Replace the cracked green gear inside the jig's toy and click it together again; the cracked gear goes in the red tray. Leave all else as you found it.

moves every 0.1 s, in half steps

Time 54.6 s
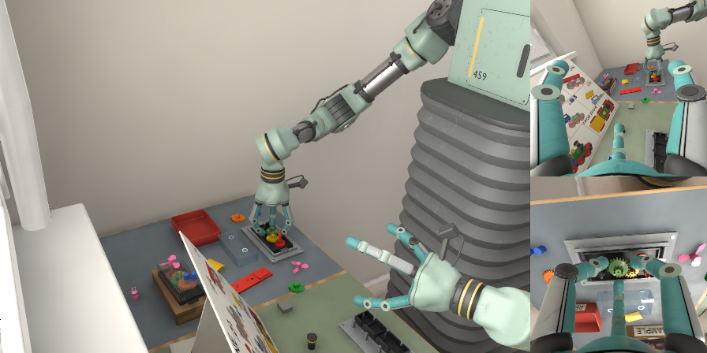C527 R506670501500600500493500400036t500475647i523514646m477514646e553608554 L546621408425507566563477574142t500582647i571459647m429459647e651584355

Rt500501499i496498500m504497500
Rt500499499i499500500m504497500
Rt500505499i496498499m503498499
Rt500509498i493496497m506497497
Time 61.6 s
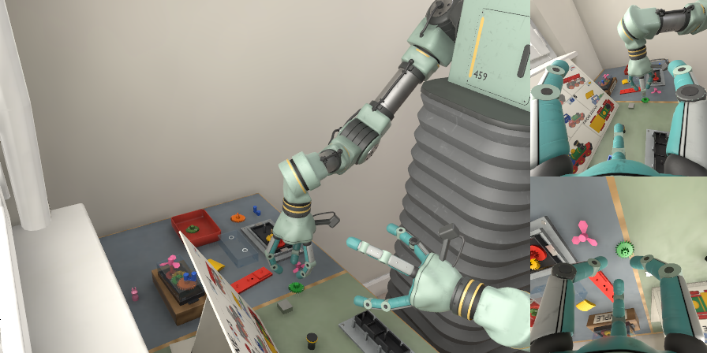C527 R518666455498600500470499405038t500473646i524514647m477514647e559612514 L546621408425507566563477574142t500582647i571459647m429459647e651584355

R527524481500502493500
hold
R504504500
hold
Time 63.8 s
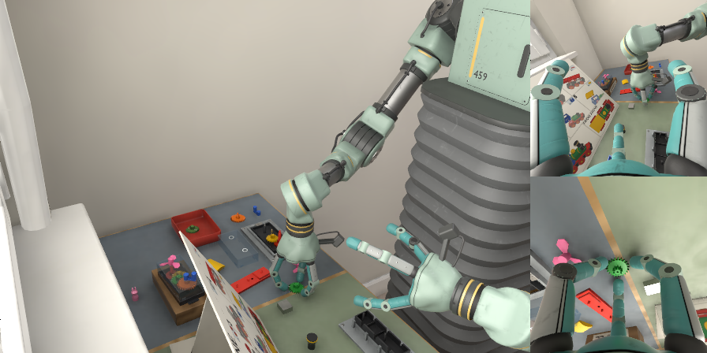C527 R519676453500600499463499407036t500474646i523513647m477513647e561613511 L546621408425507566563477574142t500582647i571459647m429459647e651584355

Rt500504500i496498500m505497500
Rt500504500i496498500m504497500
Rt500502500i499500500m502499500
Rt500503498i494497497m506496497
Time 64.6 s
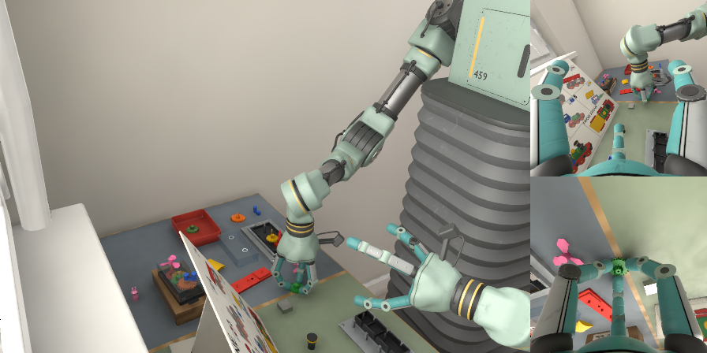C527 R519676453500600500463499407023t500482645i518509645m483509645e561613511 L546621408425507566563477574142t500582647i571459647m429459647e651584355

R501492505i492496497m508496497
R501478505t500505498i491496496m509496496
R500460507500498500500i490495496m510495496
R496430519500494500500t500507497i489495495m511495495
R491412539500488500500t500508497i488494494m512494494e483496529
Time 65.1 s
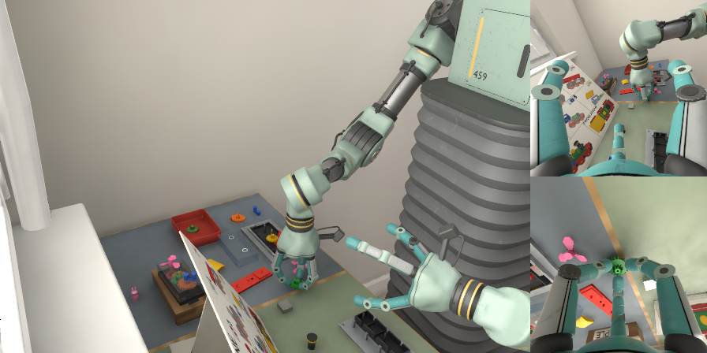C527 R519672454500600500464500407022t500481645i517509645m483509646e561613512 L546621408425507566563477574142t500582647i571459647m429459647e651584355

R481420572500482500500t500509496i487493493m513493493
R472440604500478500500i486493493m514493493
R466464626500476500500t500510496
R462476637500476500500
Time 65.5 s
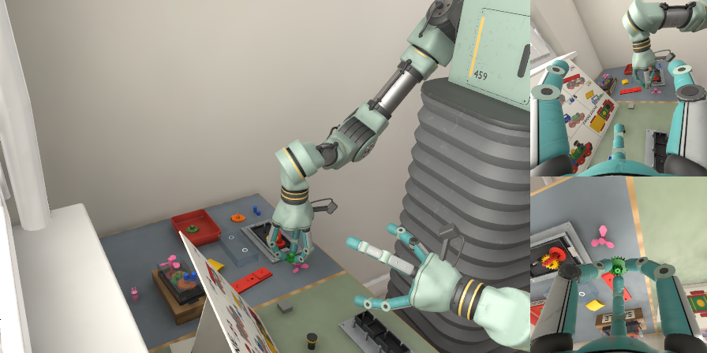C527 R516661466499600500473499404022t500481645i517510645m484509646e558614522 L546621408425507566563477574142t500582647i571459647m429459647e651583355

R463482640500478500500
R460484641500478500500
R463488640501478498500
R463494636501478498500e494490594
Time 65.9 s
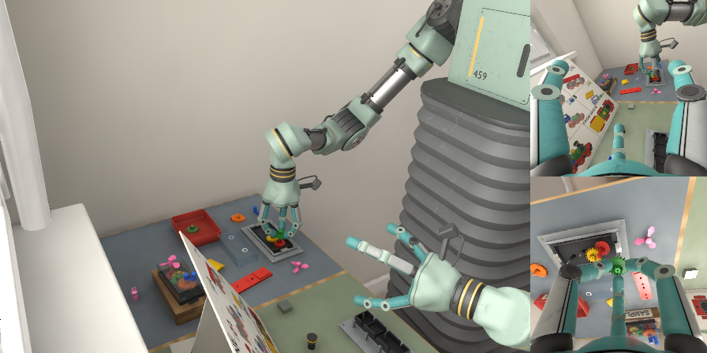C527 R510659486500600499484499401022t500481645i517510645m484509646e556613539 L546621408425507566563477574142t500582647i571459647m429459647e651583355

R470510607500482500500
R480526574500486500500
R490528541
R495520520502496501500
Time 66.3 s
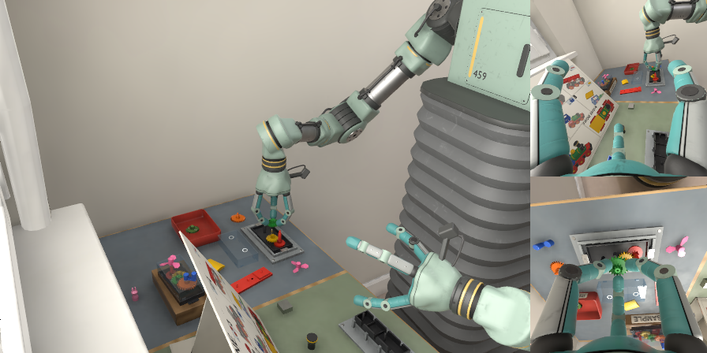C527 R506662500500600499492499400022t500481645i517510645m484509646e557613548 L546621408425507566563477574142t500582647i571459647m429459647e651583355

R499510509
hold
hold
hold
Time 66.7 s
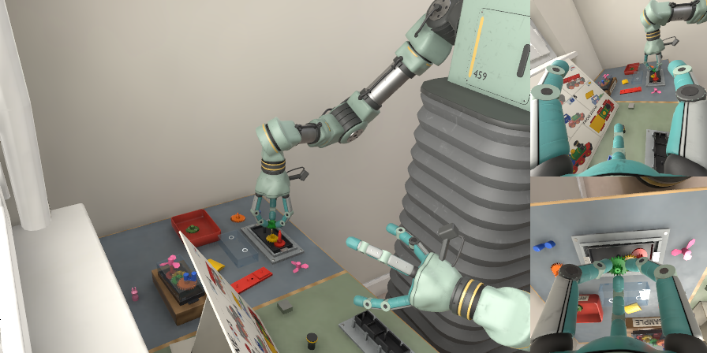C527 R506664501500600500493500400022t500481645i517510645m484509646e558613549 L546621408425507566563477574142t500582647i571459647m429459647e651583355

hold
R502506501
R500512500
R501518498
R501520498
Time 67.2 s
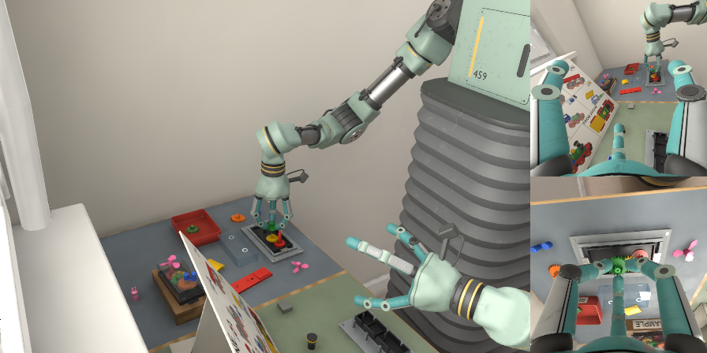C527 R506666501500600500493500400022t500481645i517510645m484509646e558614548 L546621408425507566563477574142t500582647i571459647m429459647e651583355

R502520501
R502520501
hold
hold
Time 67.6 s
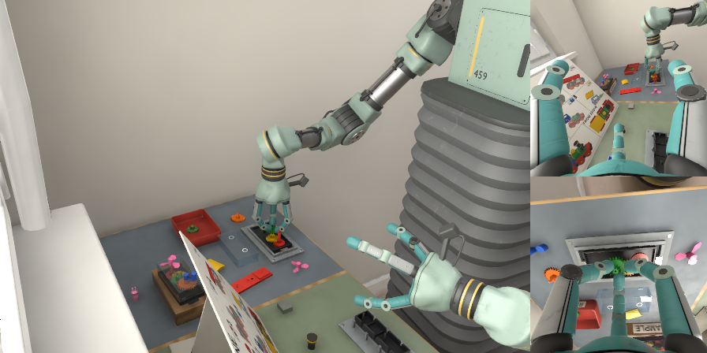C527 R506668501500600500493500400013t500483644i514510644m491506642e559614548 L547621408425507566563477574142t500582647i571459647m429459647e651583355

Ri489492494m504496498
R498504503t500507497m504495497
Rt500504499i498498500m502494498
Rt500501500m503497498
Ri498499499
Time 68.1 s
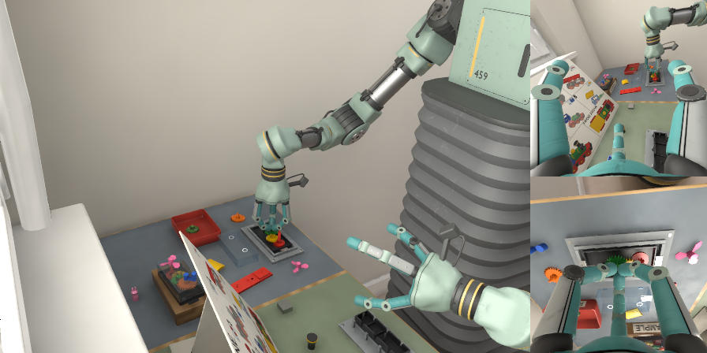C527 R506668500499600500493500400003t500489642i507504641m492506642e559614547 L547621408425507566563477574142t500582647i571459647m429459647e651584355

Rt500496501i503502501m498500500
Rt500487504i513508504m488506504
Rt500480505i519511505m481510505
Rt500480505i517510504m482509504
R502498501
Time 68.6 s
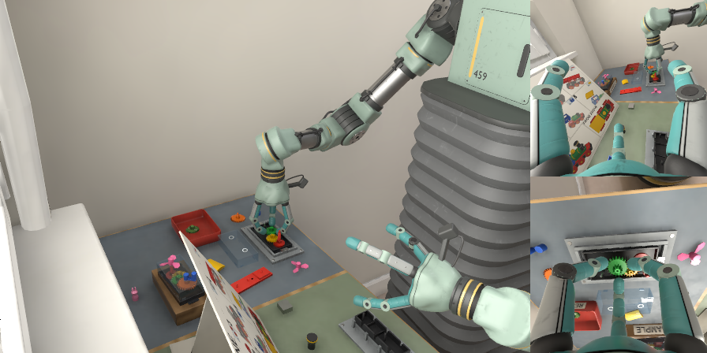C527 R506669501500600500493500400038t500471646i523513646m477513646e559614547 L546622408425507566563477574142t500582647i571459647m429459647e651584355

Rt500497500
Rm499501500
Rt500501500
hold
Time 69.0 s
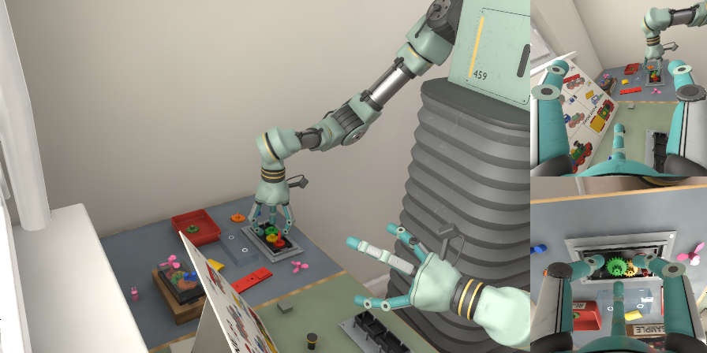C527 R506669501500600500493500400047t500468647i527516646m473516646e559614548 L546621408425507566563477574142t500582647i571459647m429459647e651583355

R501494503
R501480503
R500462504500502500500
R489446515500510500500
R474442529500520500500
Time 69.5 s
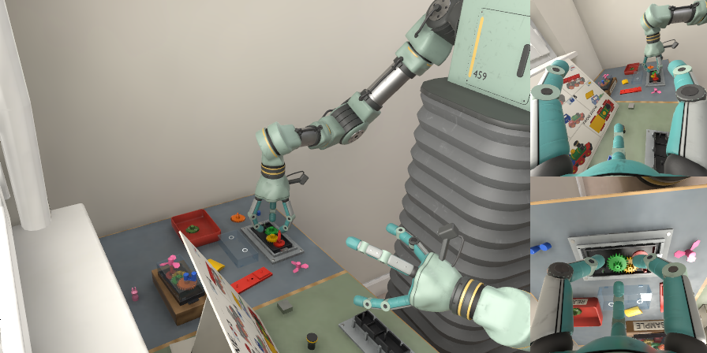C527 R506665501500600500492500400047t500469647i527516646m473516646e558614548 L546621408425507566563477574142t500582647i571459647m429459647e651583355

R453456549500532500500
R437478565498542499500
R427494578498548499500
R421504584500550500500
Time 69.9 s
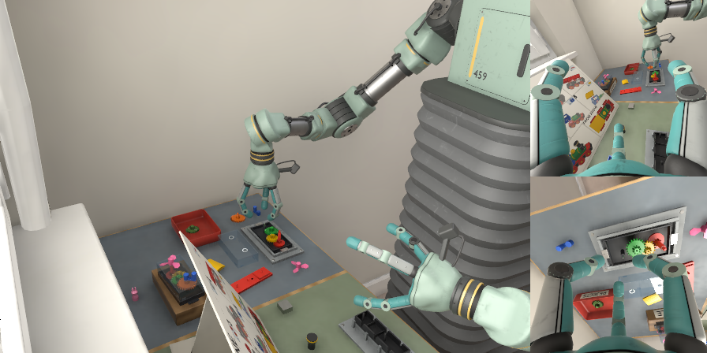C527 R498661509500600500474500403047t500469647i527516646m473516646e554610551 L546621408425507566563477574142t500582647i571459647m429459647e651583355

R420510585500552500500
R422514582500550500500
R433530572500548500500
R449542556499544502500
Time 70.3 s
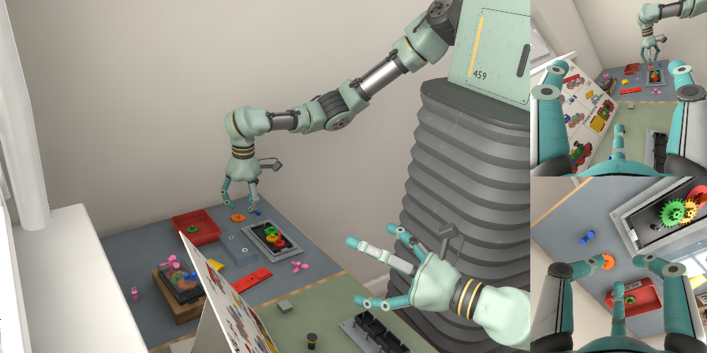C527 R486663521501600500450500413047t500469647i527516646m473516646e549605552 L546621408425507566563477574142t500582647i571459647m429459647e651583355

R469540537501532503500
R484526519
R495512509
hold
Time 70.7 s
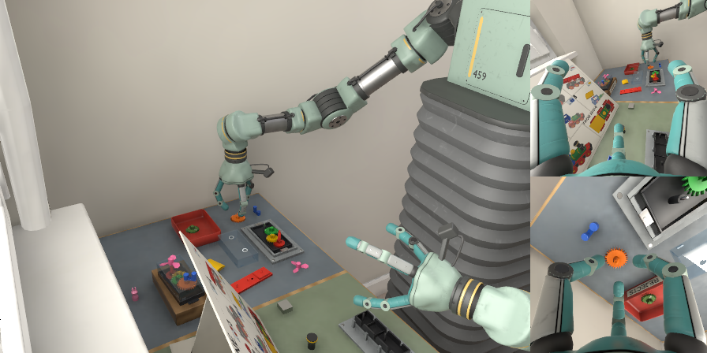C527 R482668525500600500439500421047t500469647i527516646m473516646e547604551 L546621408425507566563477574142t500582647i571459647m429459647e651583355

hold
R502498501500500500500
R502498501
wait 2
R502516504t500497500i502501500m498501500
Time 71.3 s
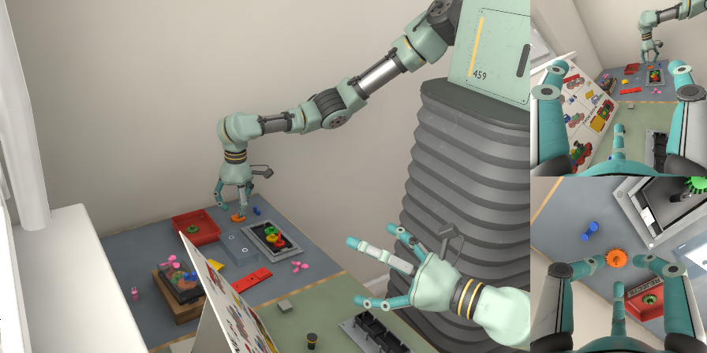C527 R481669525500600500438500421047t500469647i527516646m473516646e547604551 L546621408425507566563477574142t500582647i571459647m429459647e651583355

R503534506
R505544507t500498500
R504540505
R503526502
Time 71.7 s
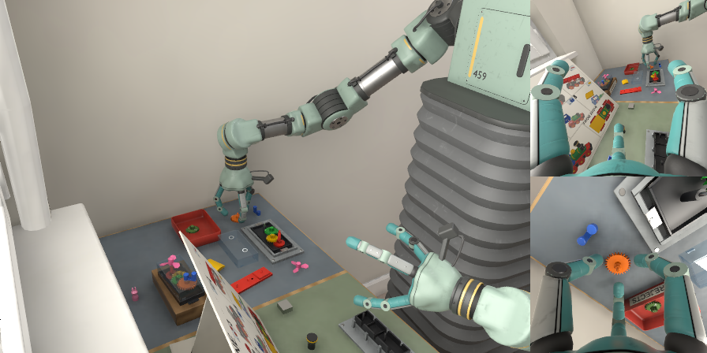C527 R482674526500600500438500421051t500466647i529517646m471517646e548604550 L546621408425507566563477574142t500582647i571459647m429459647e651583355

hold
hold
hold
hold
Rt500504500i497499500m503498500
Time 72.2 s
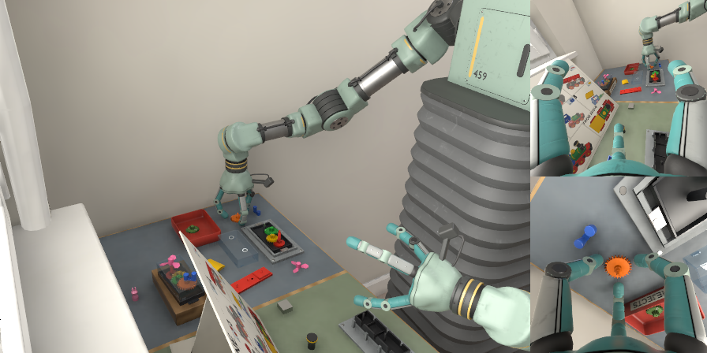C527 R482676526500600500438500421051t500466647i529516646m471517646e548604549 L546621408425507566563477574142t500582647i571459647m429459647e651583355

Rt500505500i496498500m504498500
Rt500505500
Rt500505500i496498500m504498500
Rt500505500i497498500m504498500
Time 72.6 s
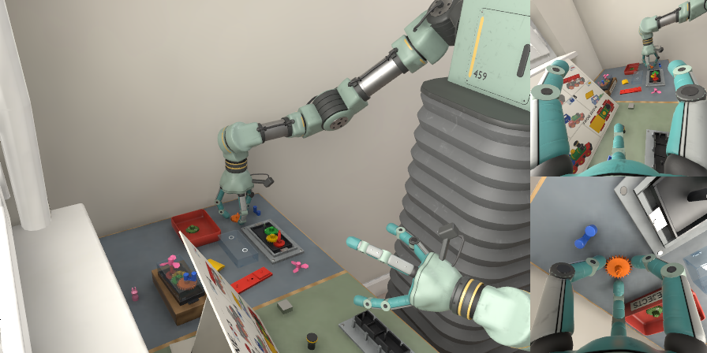C527 R482676526500600500438500421042t500471647i525514646m475514646e547604549 L546621408425507566563477574142t500582647i571459647m429459647e651583355

Rt500505500i497498501
Rt500505500i497498501m504498501
Rt500506499i496498500m504498500
Rt500503499i497499499m502498499
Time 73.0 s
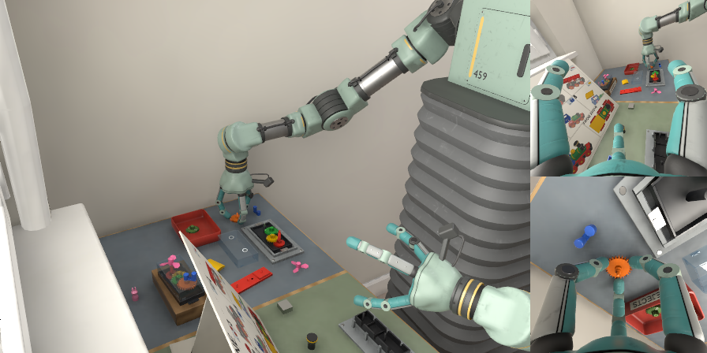C527 R482676526500600500438500421034t500476647i522513647m478513647e547604549 L546621408425507566563477574142t500582647i571459647m429459647e651583355

Rt500505498i493497497m506496497
hold
Rt500504499i494496498m506496498
R503500502t500505499i494496498m506496498
R503498502t500506498i492495497m507495497
R503494502m509495496
R503478502500502500500t500507497i490494496m510494496
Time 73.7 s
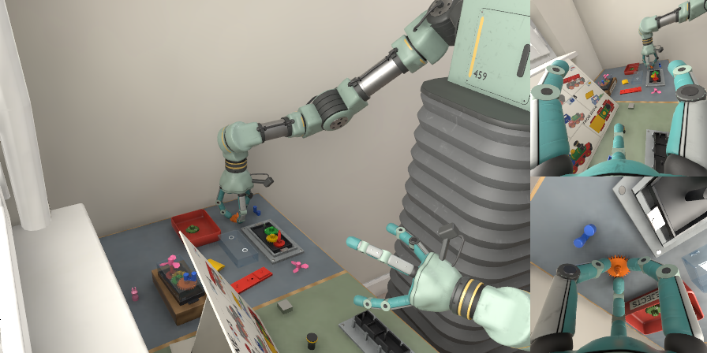C527 R482676526500600500439500421028t500479646i519512646m481511646e547604549 L546621408425507566563477574142t500582647i571459647m429459647e651583355

R506458501500508500500t500508497i489493495m511494495
R515426490500520500500t500509496i488493494m512493494
R527408477500534500500t500510496i487492494m513492494
R550416453500544500500t500511495i486492493m514492493e526526492
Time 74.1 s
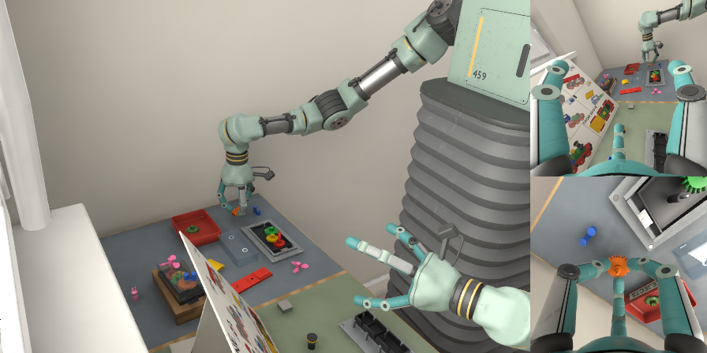C527 R483668525500600500433500426028t500478646i519511646m481511646e549605551 L546621408425507566563477574142t500582647i571459647m429459647e651583355

R572436431500548500500
R587460414498550499500
R593476408498550499500
R579494423500544500500
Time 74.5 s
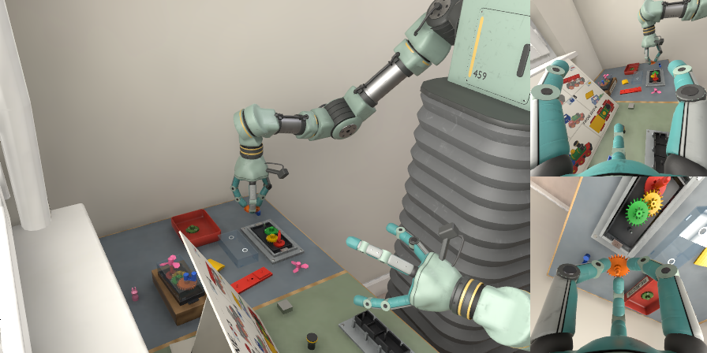C527 R494660514500600500417499445028t500478646i519511646m481511646e555611548 L546621408425507566563477574142t500582647i571459647m429459647e651583355

R562508441500534500500
R536514466
R519512483
hold
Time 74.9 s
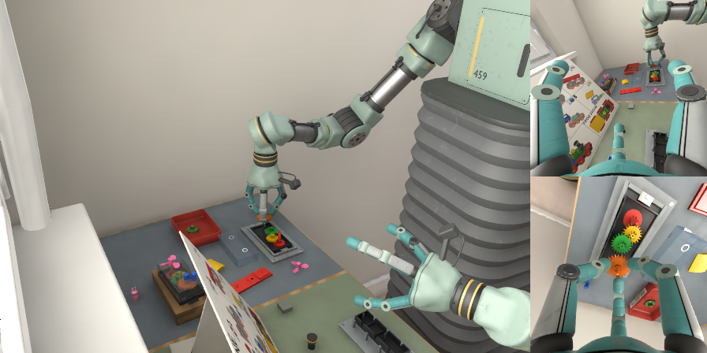C527 R501661506499600500410499457028t500478646i519511646m481511646e559615545 L546621408425507566563477574142t500582647i571459647m429459647e651583355

hold
R503500502
hold
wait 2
R498504503500498500500
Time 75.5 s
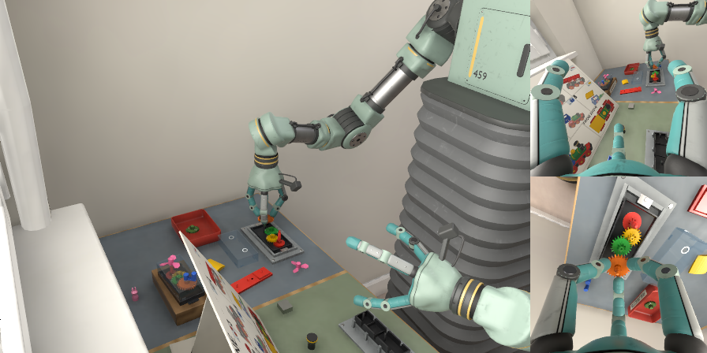C527 R502662506500600500409500458028t500478646i519511646m481511646e560615544 L546621408425507566563477574142t500582647i571459647m429459647e651583355

R496512502500496500500
R496518502
R499520502500496500500
R499520502
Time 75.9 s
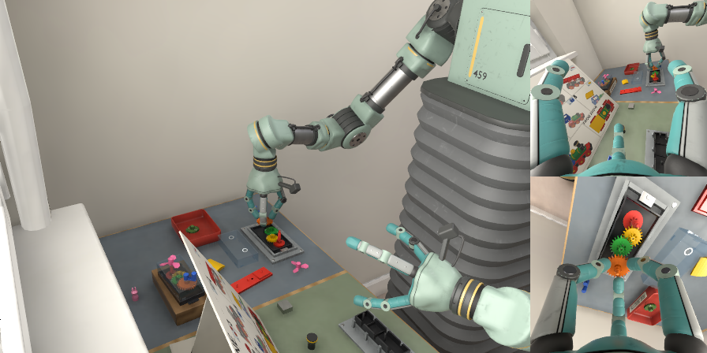C527 R501664506500600500410500456028t500478646i519511646m481511646e560615544 L546621408425507566563477574142t500582647i571459647m429459647e651583355

R502520501
hold
hold
hold
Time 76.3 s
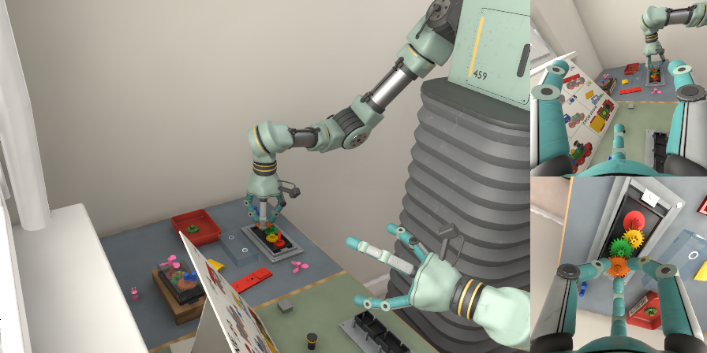C527 R501667506500600500410500455028t500478646i519511646m481511646e560616544 L546621408425507566563477574142t500582647i571459647m429459647e651583355

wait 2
Rt500502498i494496496m506497496
Rt500486500i510505500m490506500
Rt500476501i520512501m479512501
Rt500476502i522514502m477513502
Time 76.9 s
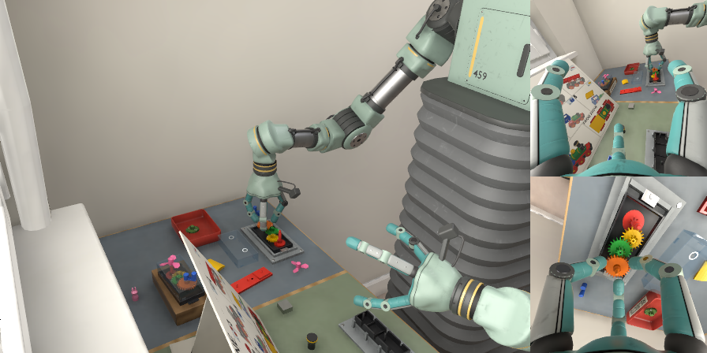C527 R501667506500600500410500455037t500472646i522512645m478513645e560616544 L546621408425507566563477574142t500582647i571459647m429459647e651583355

Rt500486501i515509501m485509501
Rt500495500
Rm498501500
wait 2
R501494503
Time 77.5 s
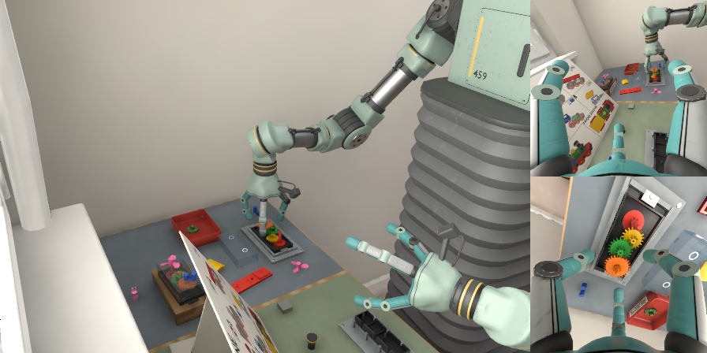C527 R501667506500600500410500455078t500453647i541524647m459524647e560616544 L546621408425507566563477574142t500582647i571459647m429459647e651583355

R501474503
R498456499500496500500
R488448477500482500500
R475456451500466500500
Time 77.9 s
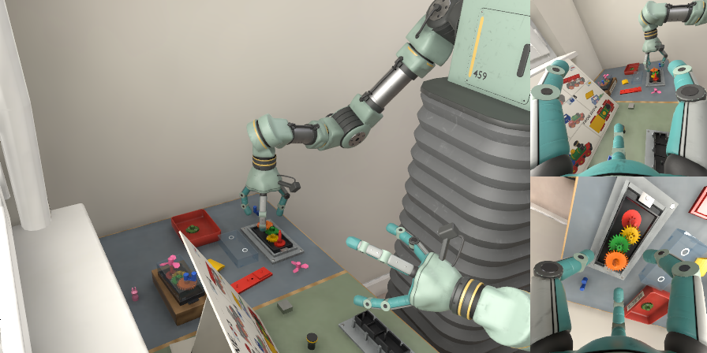C527 R500662505500600500412500452078t500453647i541524647m459524647e559615544 L546621408425507566563477574142t500582647i571459647m429459647e651583355

R463474425500452500500
R455490414500446500500
R452500407500444500500
R451506409500444500500
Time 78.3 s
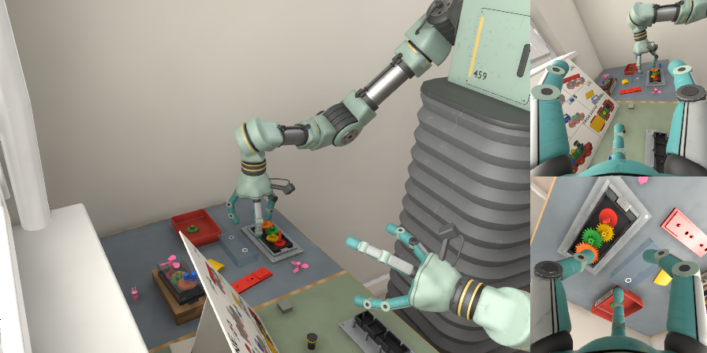C527 R493661492500600500428500431078t500453647i541524647m459524647e551609535 L546622408425507566563477574142t500582647i571459647m429459647e651583355

R457516415500444500500
R462526427500448500500
R475526451499462502500
R486518473
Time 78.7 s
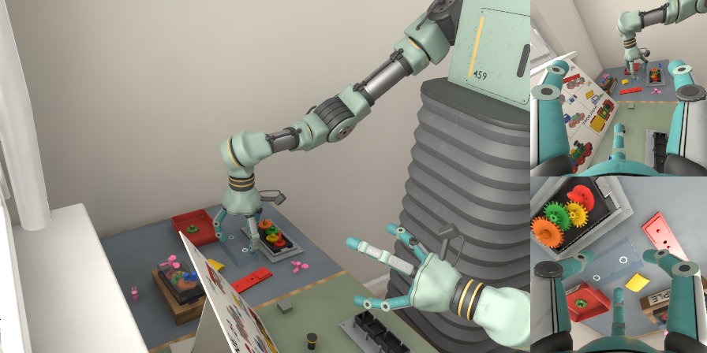C527 R488665481501600501447501415078t500453647i541524647m459524647e545601523 L546621408425507566563477574142t500582647i571459647m429459647e651583355

hold
R500502500499496502500
hold
hold
hold
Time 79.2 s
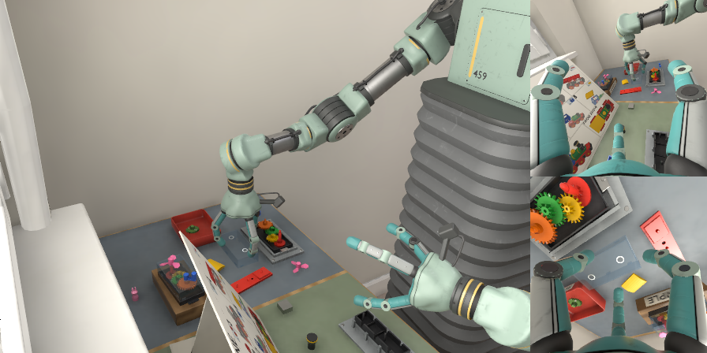C527 R487665480500600500450500413078t500453647i541524647m459524647e545600521 L546621408425507566563477574142t500582647i571459647m429459647e651583355

R501516505
R501534510
R501544510
R500540507
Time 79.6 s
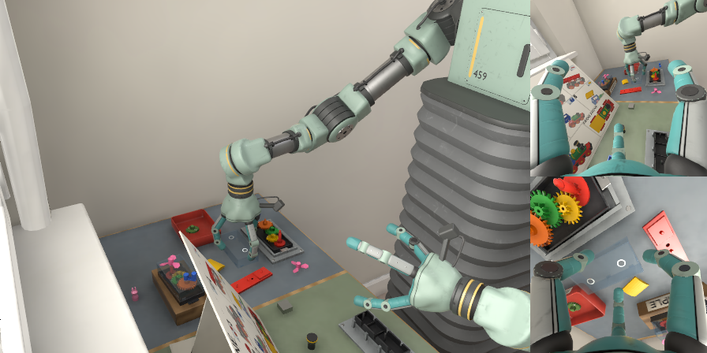C527 R487669481500600500450500413078t500453647i541524647m459524647e545600521 L546621408425507566563477574142t500582647i571459647m429459647e651583355

hold
R501512503
hold
hold
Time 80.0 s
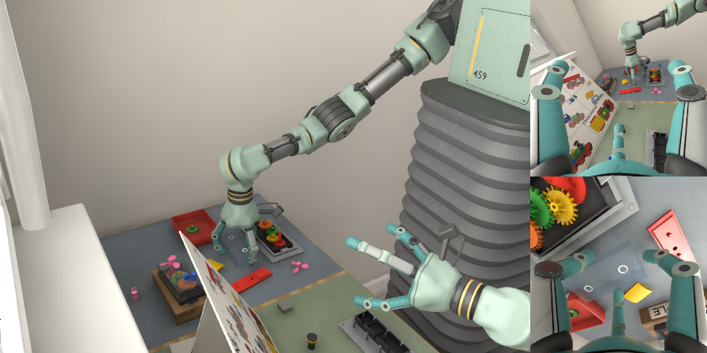C527 R487673481500600500450500413078t500453647i541524647m459524647e545600520 L546621408425507566563477574142t500582647i571459647m429459647e651583355

hold
hold
R503496502t500505500i496498500m504498500
hold
Rt500505500i496497500m504498500
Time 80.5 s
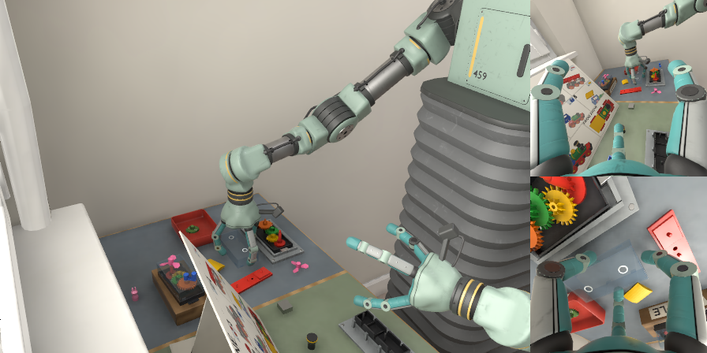C527 R487673481500600500450500413071t500457647i538522647m462522647e545600520 L546621408425507566563477574142t500582647i571459647m429459647e651583355

Rt500505500i496497500m504497500
Rt500505500i495497500m504497500
Rt500506500m505497500
Rt500504499i495497499m505497499
Rt500510497i487493496m513493496
Rt500516495i480488493m520488493
Rt500516495i480488493m520488493
R502484504
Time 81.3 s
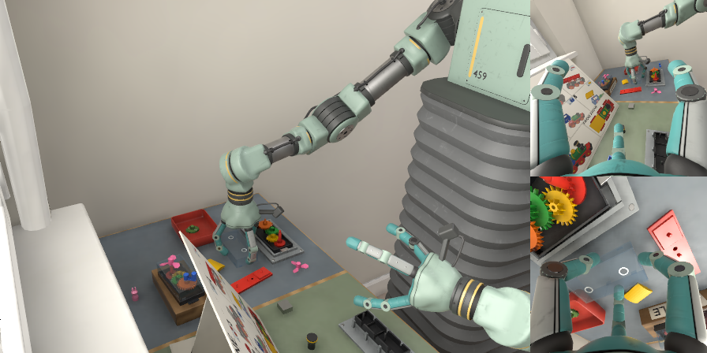C527 R487673481500600500450500413063t500461646i534519646m466520646e545600520 L546621408425507566563477574142t500582647i571459647m429459647e651583355

R503464502t500515496i481489494
R510436506m519488494
R524406514
R549402531
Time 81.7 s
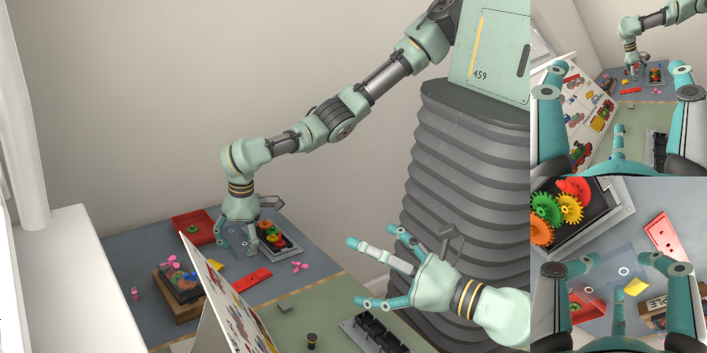C527 R488666481500600500450500413063t500461646i534519646m466520646e545601522 L546621408425507566563477574142t500582647i571459647m429459647e651583355

R579420551
R603456565
R615494574
R602524564
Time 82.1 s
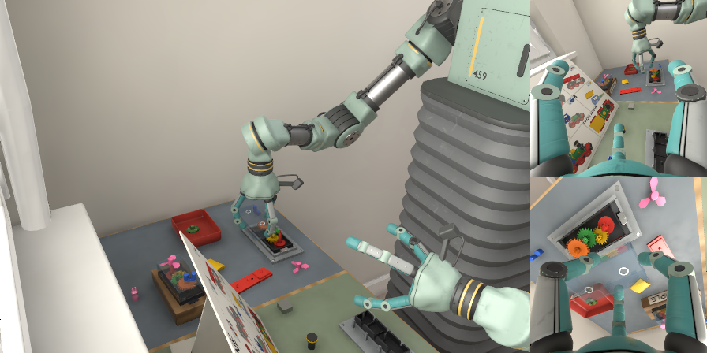C527 R500657489499600500450499414063t500461646i534519646m466520646e553611534 L546621408425507566563477574142t500582647i571459647m429459647e651583355

R572548544
R540552526
R518540513
R506524506
